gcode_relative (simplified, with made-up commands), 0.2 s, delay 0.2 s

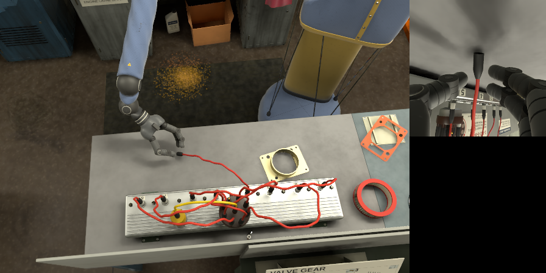R 796 -518 59, 18 74 -65, -97 25 1, 28, tips 0 -26 177, 15 25 178, -15 24 178. Base. Camera 1238 -183 1350, -38 -17 -91, -34 94 -3

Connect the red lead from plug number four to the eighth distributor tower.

G91 G1 X1.5 Y7.8 Z-7.9 A-0.1 B-0.4 C0.4 S28.1
